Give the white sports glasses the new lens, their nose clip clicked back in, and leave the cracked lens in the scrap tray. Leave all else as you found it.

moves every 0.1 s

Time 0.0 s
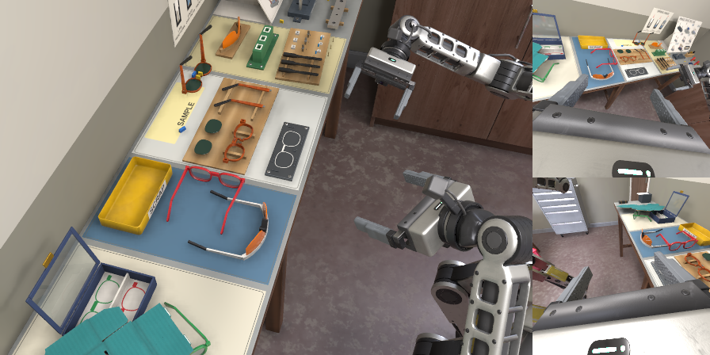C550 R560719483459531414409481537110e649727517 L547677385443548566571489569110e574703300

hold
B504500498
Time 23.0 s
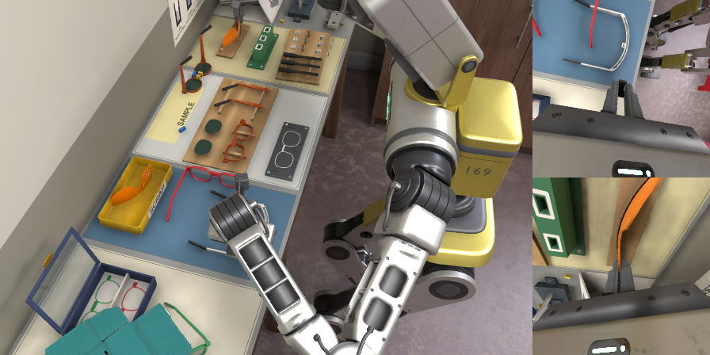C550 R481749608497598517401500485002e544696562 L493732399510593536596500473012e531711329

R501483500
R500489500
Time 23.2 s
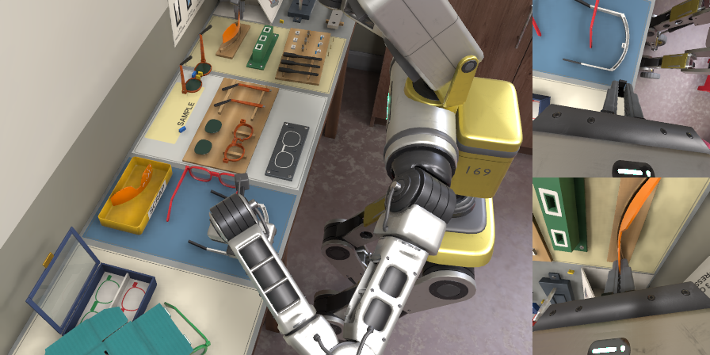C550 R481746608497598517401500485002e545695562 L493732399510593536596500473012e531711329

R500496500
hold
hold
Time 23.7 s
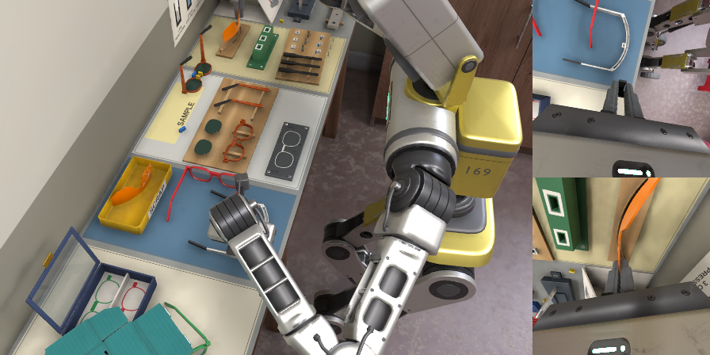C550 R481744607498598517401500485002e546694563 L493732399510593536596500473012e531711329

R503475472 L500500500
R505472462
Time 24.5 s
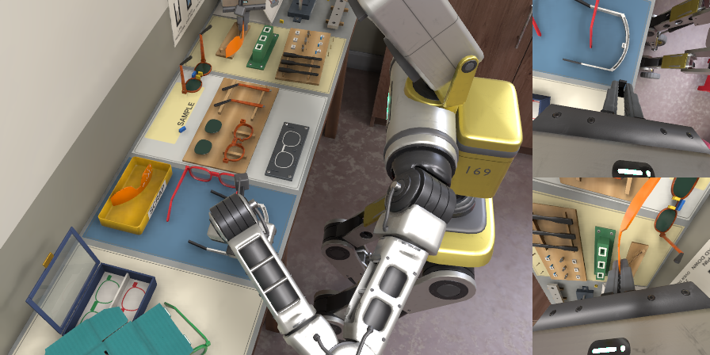C550 R485730568497598518401500484002e556694568 L493732399510593536596500473012e531711329

R506501443e494502497
R506500443e490495496
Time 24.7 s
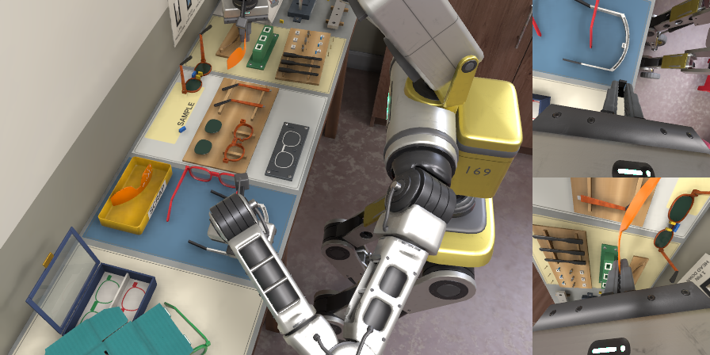C550 R487730559497598518401500484002e555695568 L493732399510593536596500473012e531711329

R506500443e487490495
R506500443e485486494
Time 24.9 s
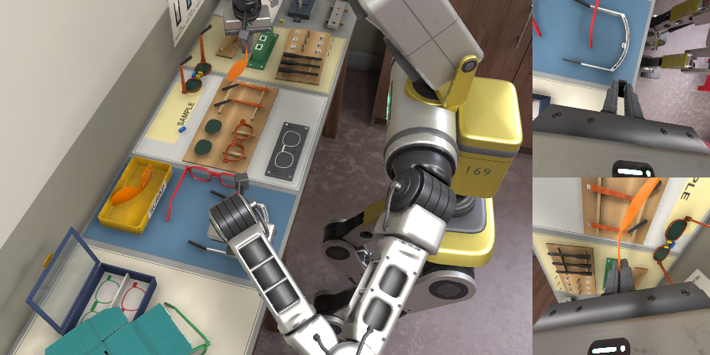C550 R488730544497598518401500484002e552693567 L493732399510593536596500473012e531711329

R506500444e481486491
R507500444e478487488
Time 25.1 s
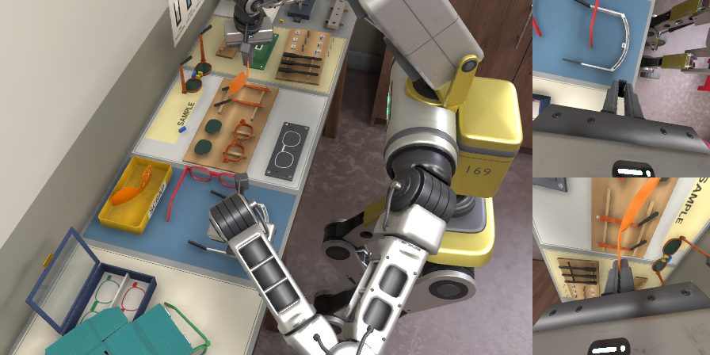C550 R489730532497598517401500484002e548689565 L493732399510593536596500473012e531711329

R507501444499499500500e475486485
R507500444e474484480
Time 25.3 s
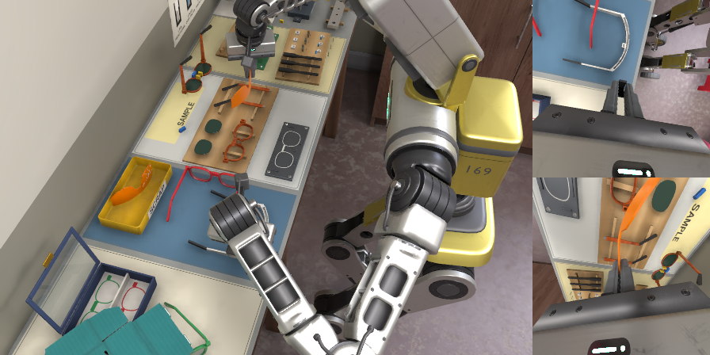C550 R491730520497598517401499484002e543686562 L493732399510593536596500473012e531711329

R507500444e471482476
R507500444e470487473
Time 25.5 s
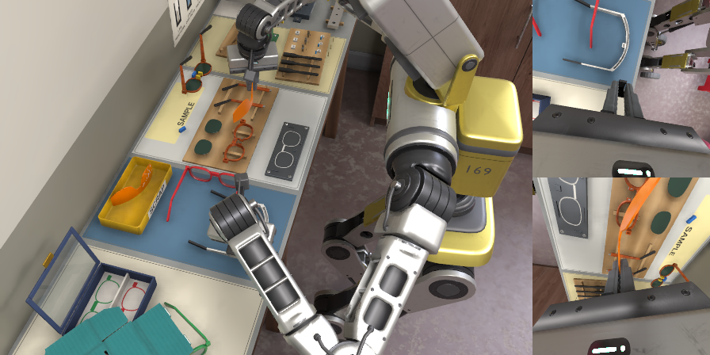C550 R492730511497598517401499483002e537683557 L493732399510593536596500473012e531711329

R507500445500500500500e469493468
R506499444e471486466
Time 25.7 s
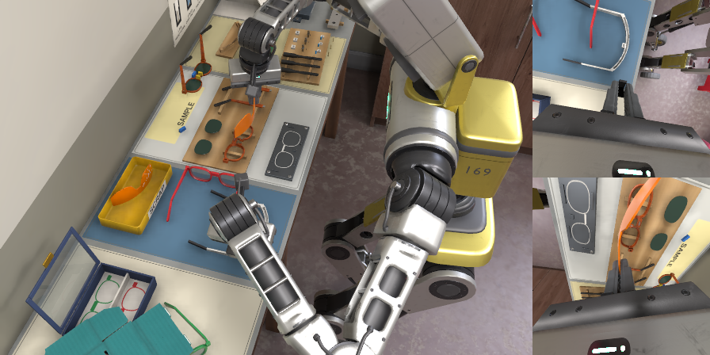C550 R493730499497598517401499483002e530681550 L493732399510593536596500473012e531711329

R506500445e472486461
R507499445
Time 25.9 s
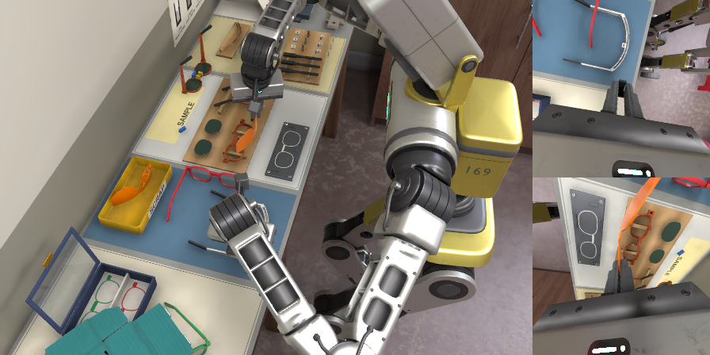C550 R495730487496598518401499483002e524677542 L493732399510593536596500473012e531711329

R507500444
R507501444
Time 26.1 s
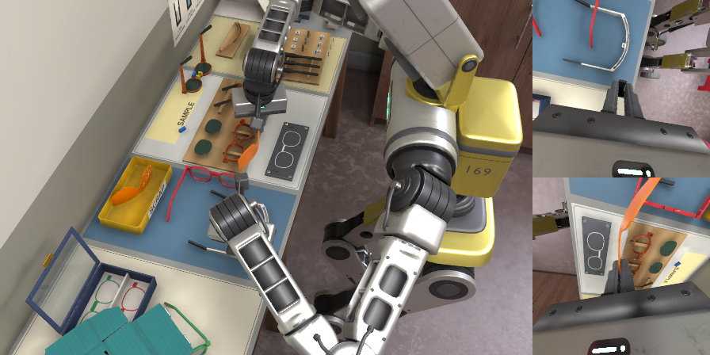C550 R496730472497598518401500483002e518677532 L493732399510593536596500473012e531711329

R507502445
R506504446
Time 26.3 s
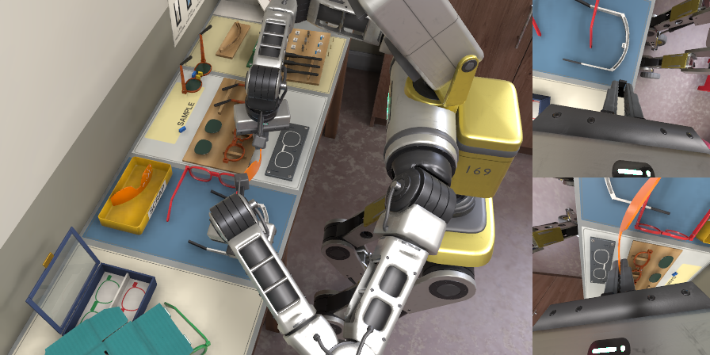C550 R498731463497598518401500483002e514677522 L493732399510593536596500473012e531711329

R506514448499499501500
R506525453
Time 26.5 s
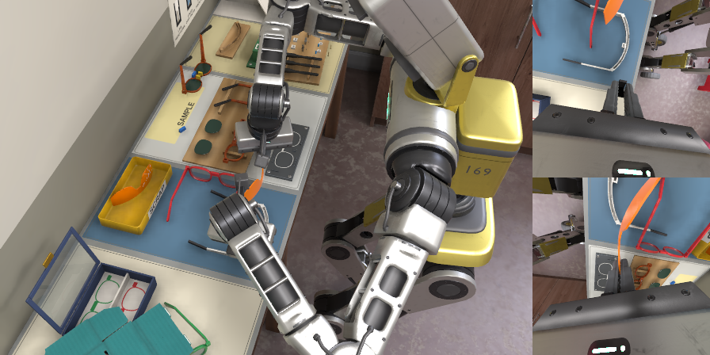C550 R499733449496598517401499483002e512678511 L493732399510593536596500473012e531711329

R505534461
R503536469
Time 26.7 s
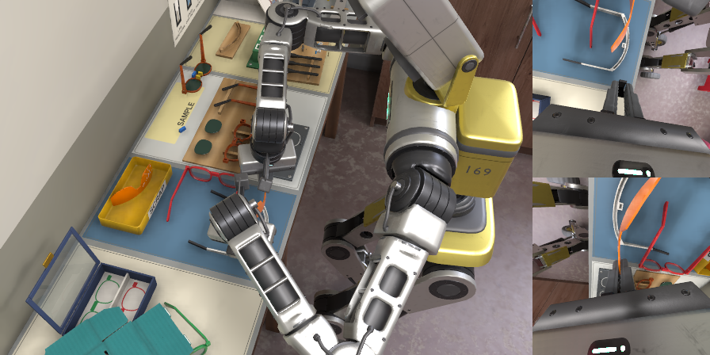C550 R500738442496598517402499483002e511682502 L493732399510593536596500473012e531711329

R502532481
R501523492
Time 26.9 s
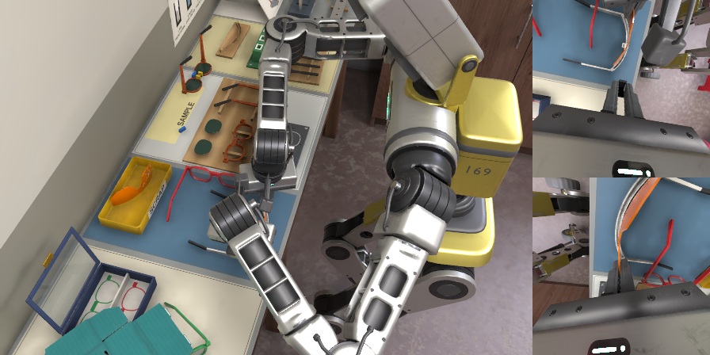C550 R501746436496598517402499483002e510686498 L493732399510593536596500473012e531711329

R500512499
R500504500
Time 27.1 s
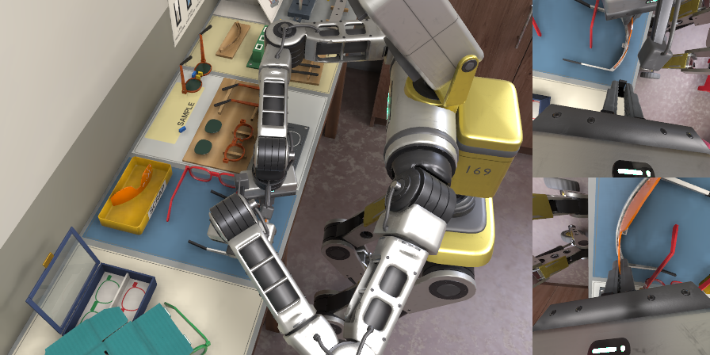C550 R501750435496598517402499483002e510687497 L493732399510593536596500473012e531711329

hold
hold
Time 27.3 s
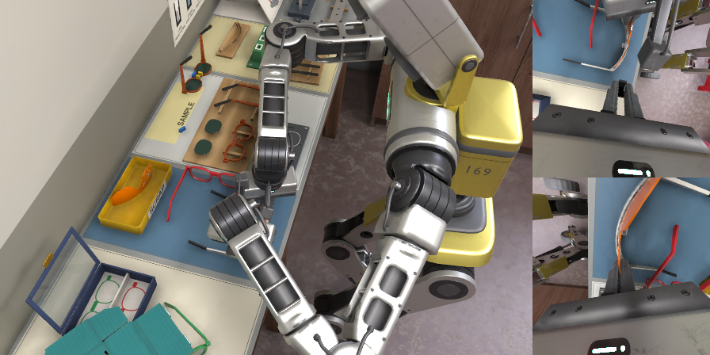C550 R501750435496598517402498483002e510687497 L493732399510593536596500473012e531711329

R500503501
R500506501501500499500
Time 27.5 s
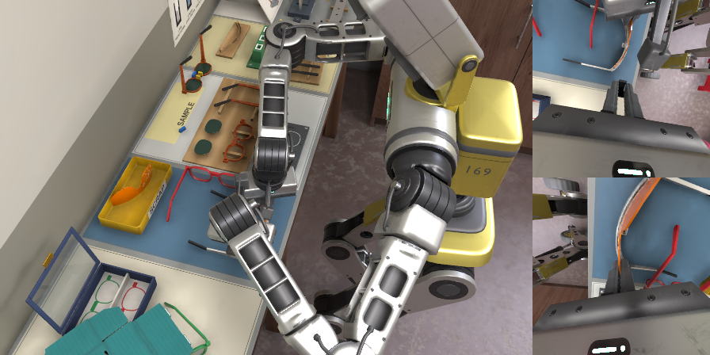C550 R501751435496598517402499483002e510688497 L493732399510593536596500473012e531711329

R500507501
R501507500
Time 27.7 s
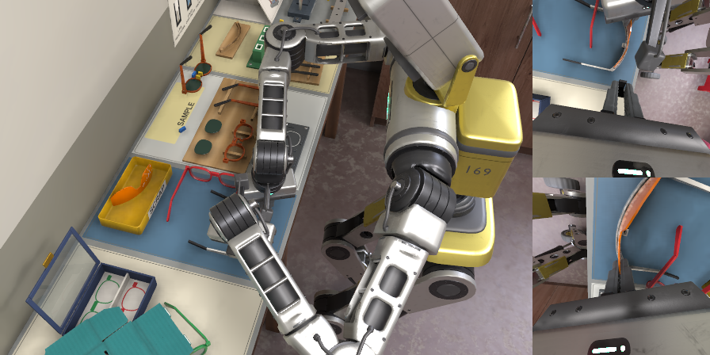C550 R501752435496598518402500483002e511688497 L493732399510593536596500473012e531711329

R501508500
R500508500501500500500
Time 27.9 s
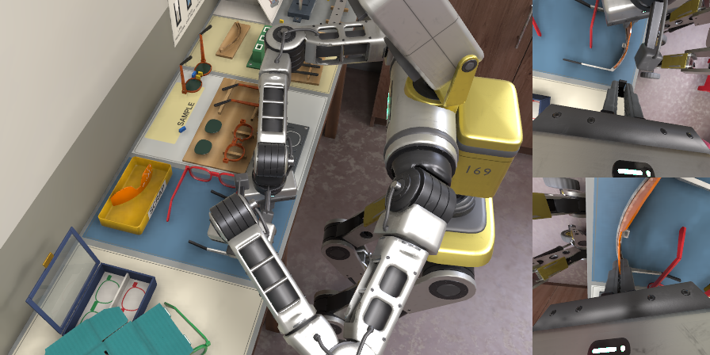C550 R501754435497598518402500483002e511689497 L493732399510593536596500473012e531711329

R499506500502500500500
R500506500503500499500
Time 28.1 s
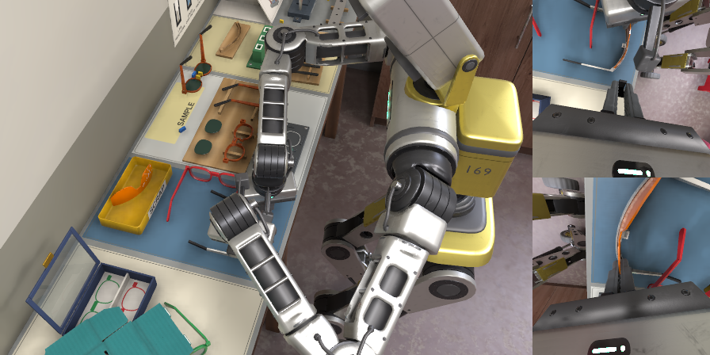C550 R501755435496598518402499482002e511690496 L493732399510593536596500473012e531711329

hold
hold
R500504501501500500500
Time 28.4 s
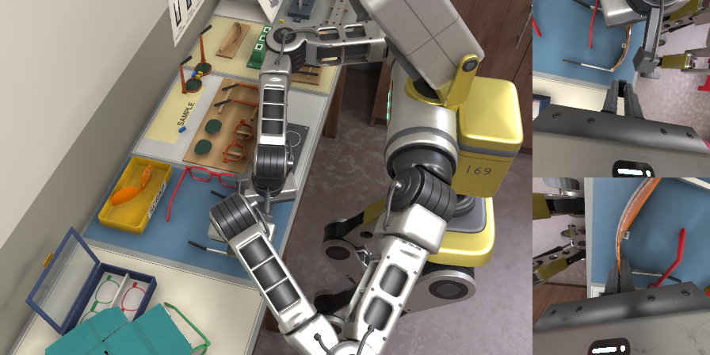C550 R501755435497598518402500483002e511690496 L493732399510593536596500473012e531711329

R500501501500500500500
R500501501499500500500
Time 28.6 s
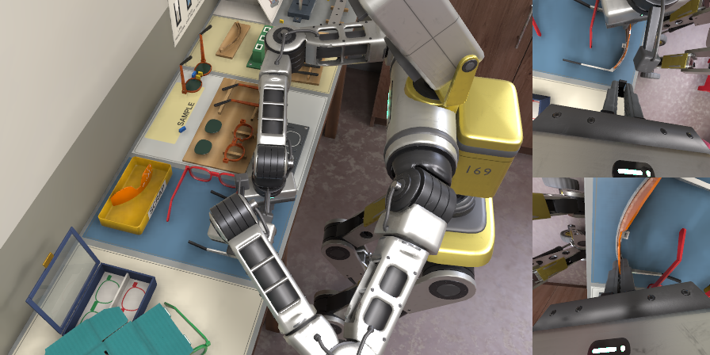C550 R501755435496598518402499483002e511690496 L493732399510593536596500473012e531711329

hold
R500501501
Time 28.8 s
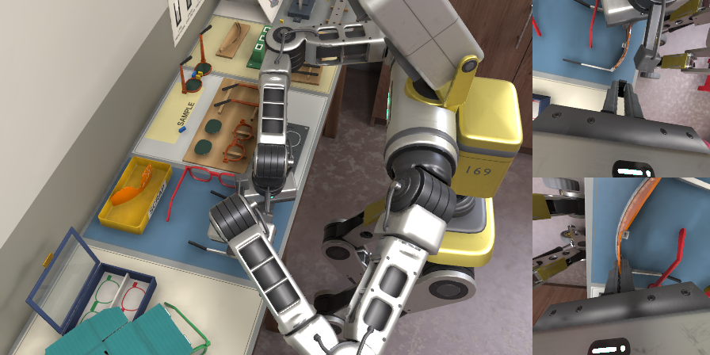C550 R501755435496598517402499483002e511690496 L493732399510593536596500473012e531711329

hold
R500501501500500500516
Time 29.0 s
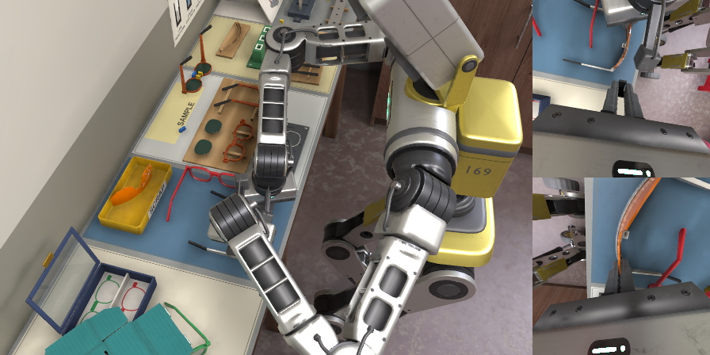C550 R501755435496598517402499483002e511690497 L493732399510593536596500473012e531711329

hold
hold
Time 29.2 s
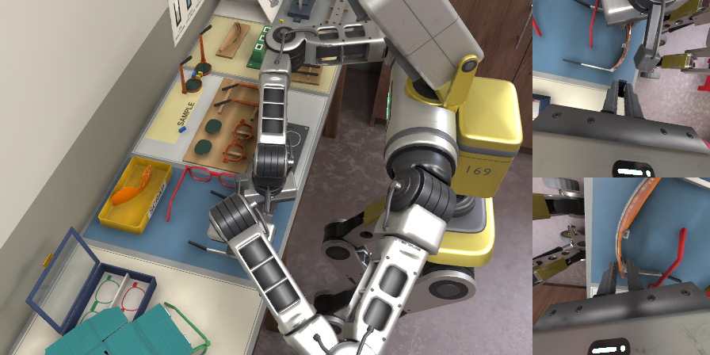C550 R501755435496598517402499483018e511690497 L493732399510593536596500473012e531711329

hold
hold
R500500499496500499500
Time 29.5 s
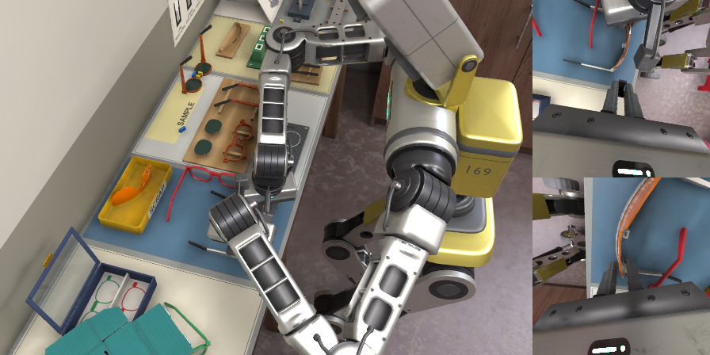C550 R501755435496599517402499483018e511690497 L493732399510593536596500473012e531711329

R500499499491500498500
R500499499487500498500
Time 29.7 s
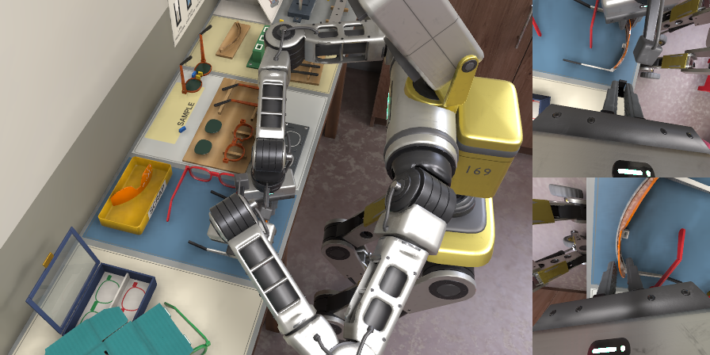C550 R501755435498600509402499483018e511691500 L493732399510593536596500473012e531711329

R501499498484500497500 L501500502
R501499497483499496500 L503502509502500499500
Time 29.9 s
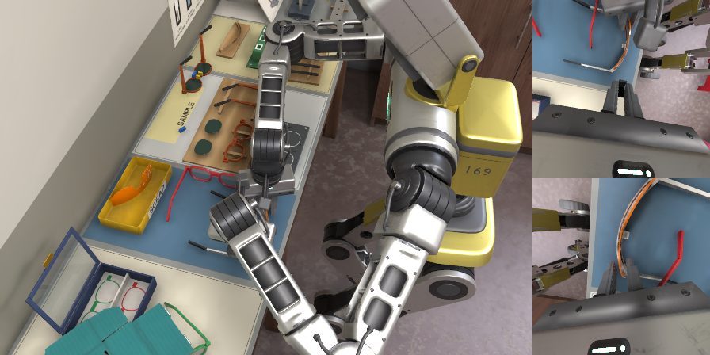C550 R501755434500600496402499483018e511692506 L494732399510593536596500473012e531711329

R500498498483499496500 L505504520504500499500
R500499498483500497500 L509506532507500498500
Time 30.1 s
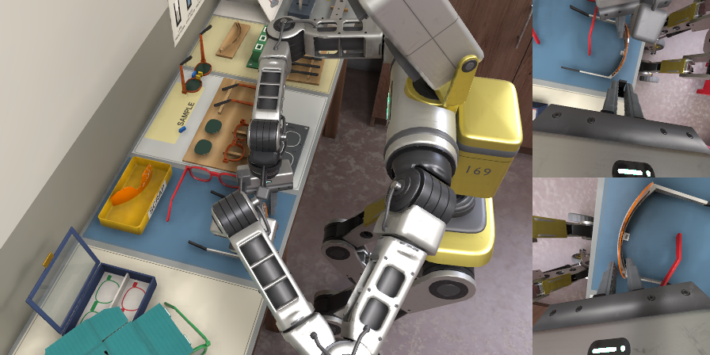C550 R501754434503599484402500482018e512695512 L495733405511591540596500473012e530713331

R500499498482500497500 L511507541508500498500
R500499498482499496500 L512513541508501498500
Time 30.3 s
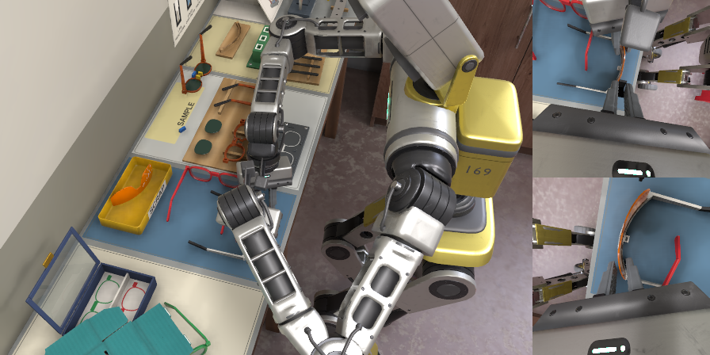C550 R501754434505596471402499482018e514699518 L497735414513588545596500473012e528717334

R500499498483499496500 L510519536507501498500
R501500498483500497500 L507524524
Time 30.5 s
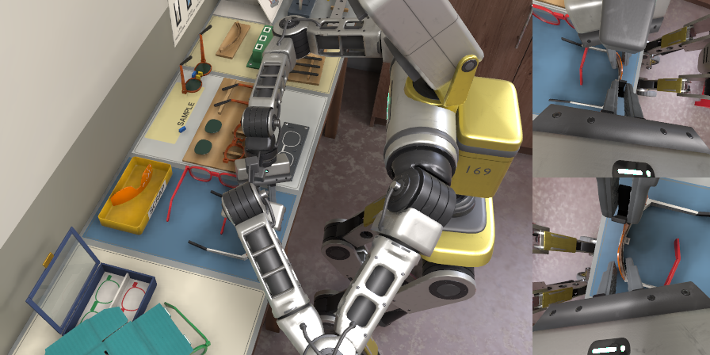C550 R501754433508591459402500481018e516702524 L500740421515586549596500472012e527721338

R501500499485500497500 L504525514
R500500500488499497500 L502521506
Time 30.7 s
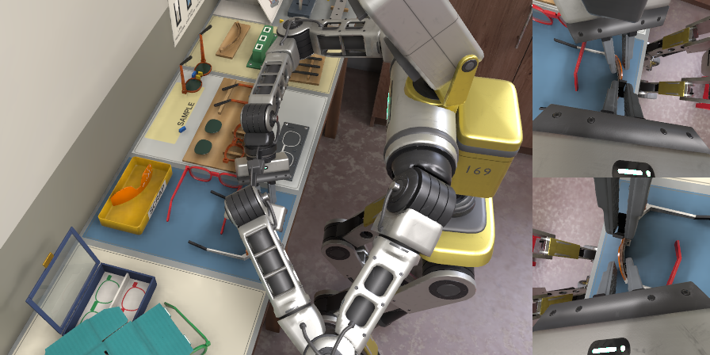C550 R501754433510586450402500481018e519706528 L500745423515586549596500472012e527724339

R500499499492499498500 L501516502
R500500499496500499500 L500509500
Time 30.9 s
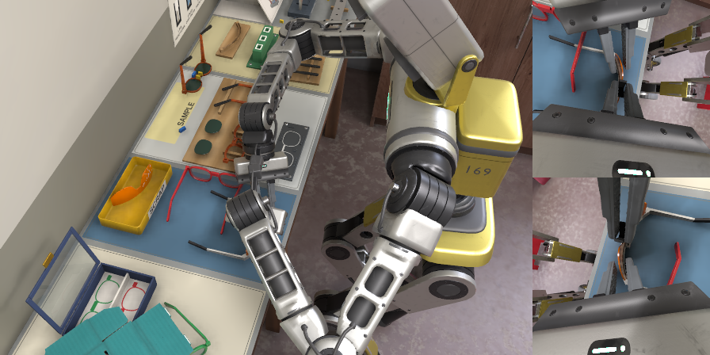C550 R501754433511584446402500480018e521709530 L500747423515586549596500472012e529725339

hold
hold
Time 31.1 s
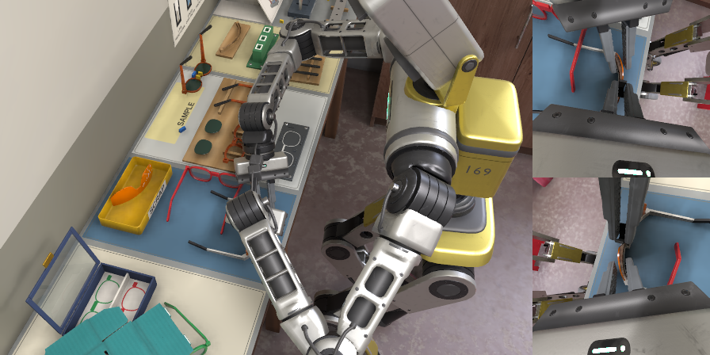C550 R501754433511583445402500481018e521709530 L500748423514586549596500472012e529726339

R500500500500500500482
hold
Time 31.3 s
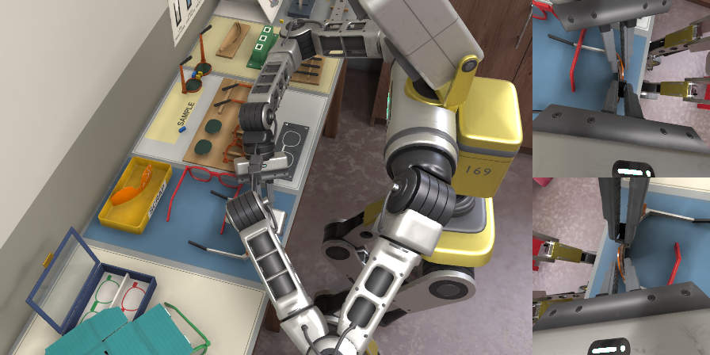C550 R501754433511583445402500481002e521709530 L500748423514586549596500472012e529726339

hold
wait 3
L500501500
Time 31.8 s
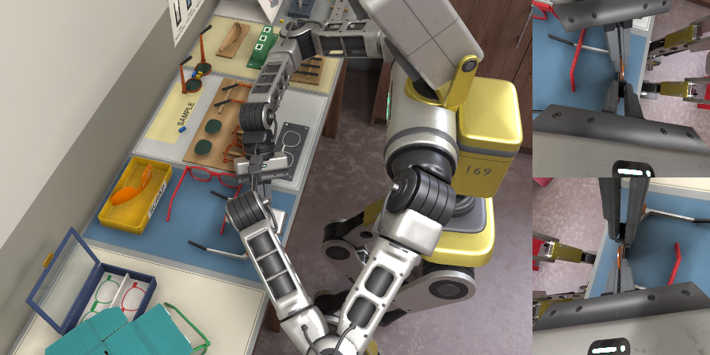C550 R501754433511583445402500481002e521709530 L500748423514586549596500472012e529726339

L500502500
L500503500
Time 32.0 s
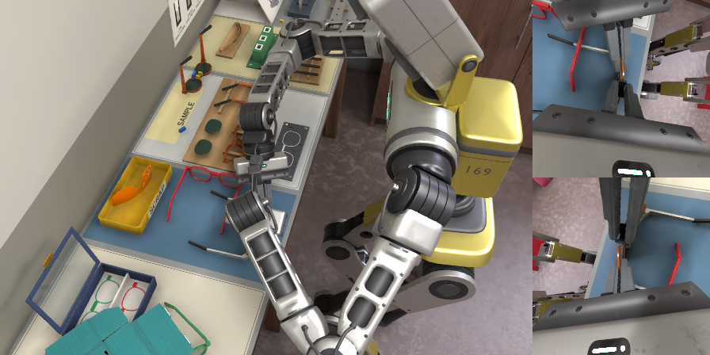C550 R501754433511583445402500481002e521709530 L500749423514586549596500472012e529726339

L500504500
L500505500
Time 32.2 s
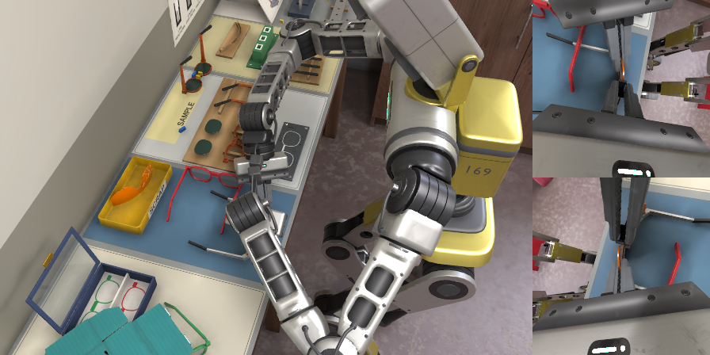C550 R501754433511583445402500481002e521709530 L500750423515586549596500472012e529726339

L500505500
R500501500 L500507500
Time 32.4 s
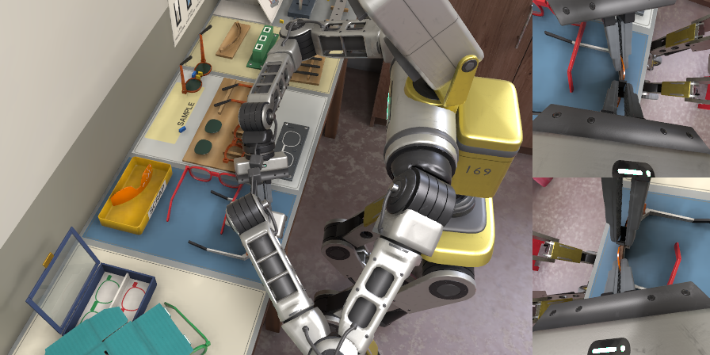C550 R501754433511583445402500481002e521709530 L500751423514586549596500472012e530726339

R500502500 L500509500
L500512500
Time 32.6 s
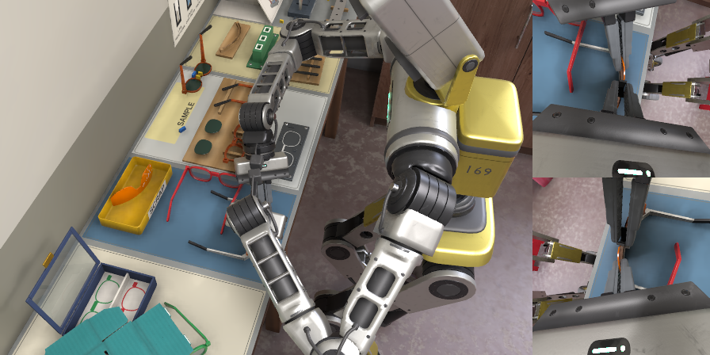C550 R501754433511583445402500481002e521709530 L500751423514586550596501472012e530726339

R500503500 L500518500
L500521500
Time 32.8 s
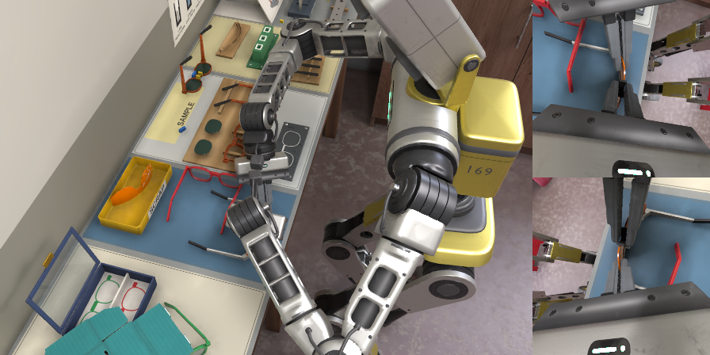C550 R501754433510583445402499481002e521709530 L500751423514585551596501472012e531726338

L500524500
hold
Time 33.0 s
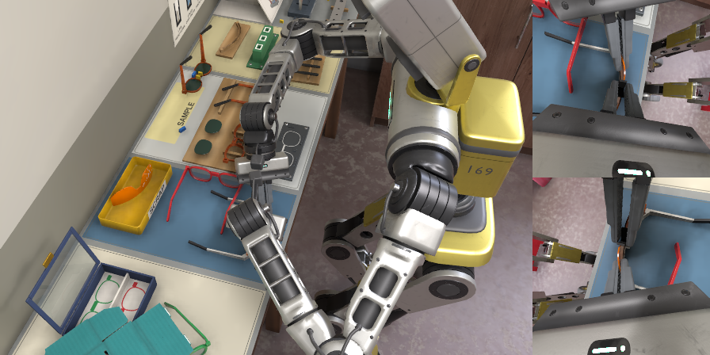C550 R502754433510583445402499481002e521709530 L500752423514584552596502472013e531726338

hold
R499502500 L500515500
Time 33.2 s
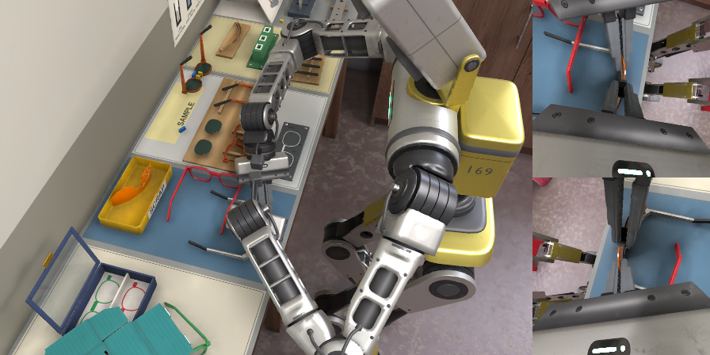C550 R502754433510583445402499481002e521709530 L500752423514584552596502472012e532726338

R499501500 L500507500
R499500500 L500499500
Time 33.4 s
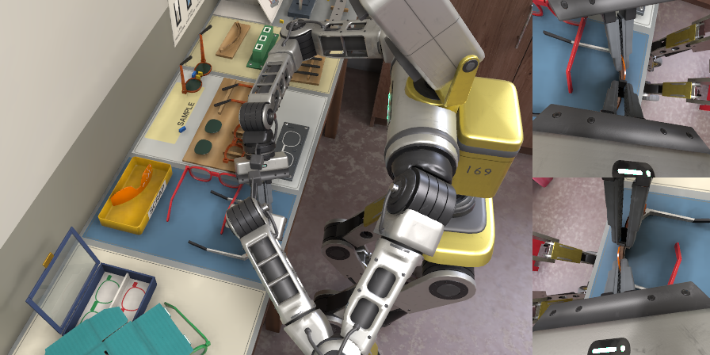C550 R501754433511583445402500481002e521709531 L500752423515585551596500472012e531726338

R499499500 L500493500
L500492500
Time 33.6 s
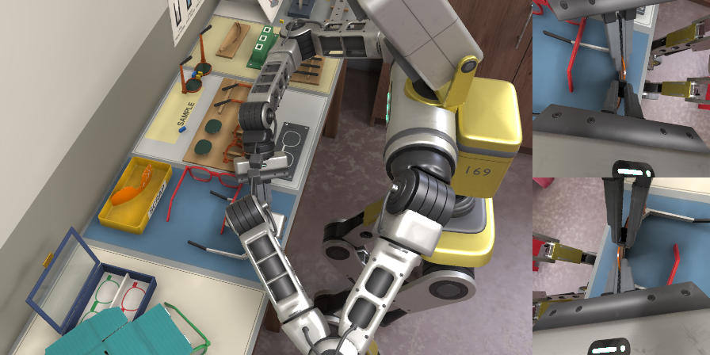C550 R501753433511582444402499480002e521709531 L500751423514586549596500472012e530726339

hold
hold
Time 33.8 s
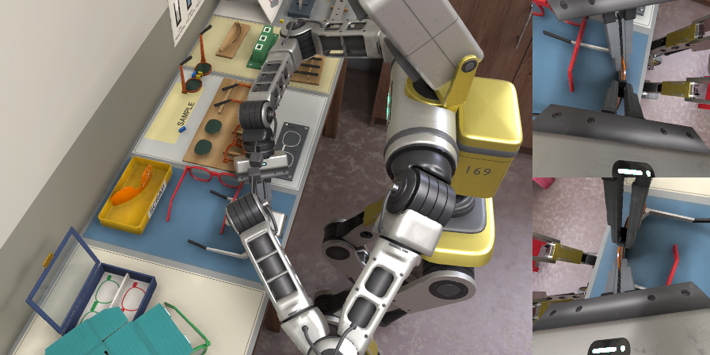C550 R501752433511582444402499480002e521709531 L500750423514586549596500472012e529726339

hold
L501501500
R501505501 L501504500
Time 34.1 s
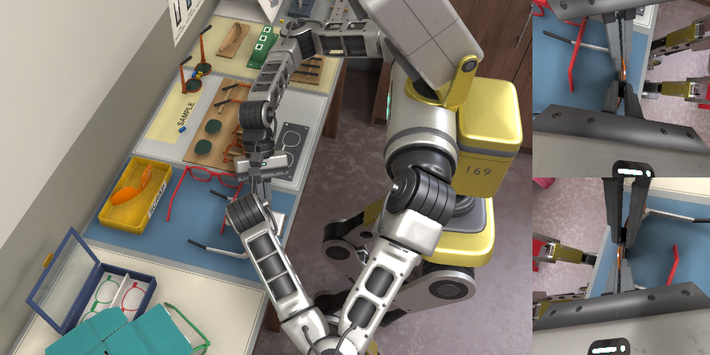C550 R501752433511582444402499480002e521709531 L500750423514586549596500472012e530726339

L500503500
R500502500501500500520 L500501500500500500522
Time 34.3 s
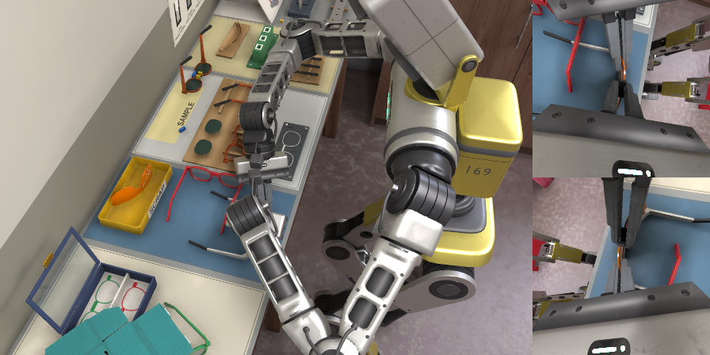C550 R501753433511582444402500481002e521709531 L500751423515586550596500472012e530726339

R500501500501500500500
hold
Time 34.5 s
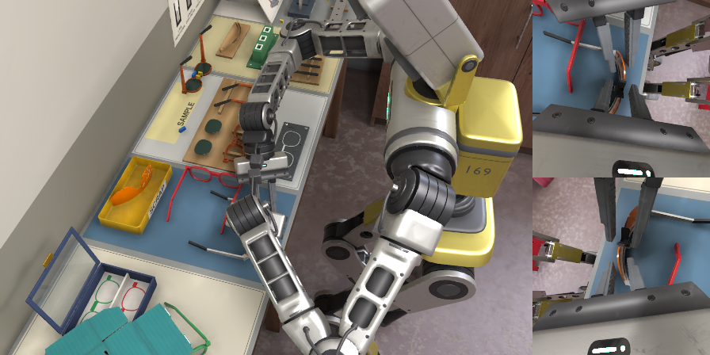C550 R501754433511583445402500481022e521709531 L500751423514586550596500472034e530726339

hold
R500499500 L500499499
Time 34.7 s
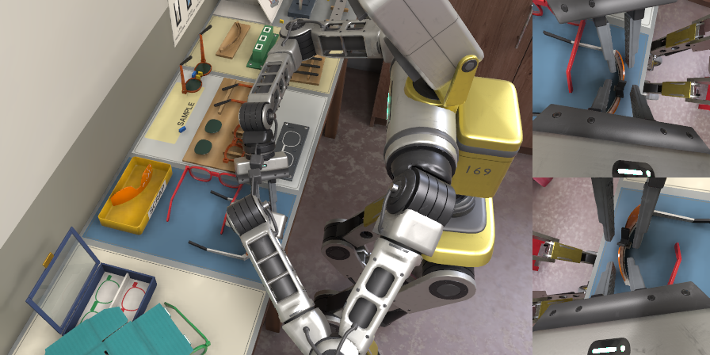C550 R501754433511583445402500481022e521709530 L500751423514586550596500472034e530726339

R500492501 L499492499
R500484501 L499482498e494498502
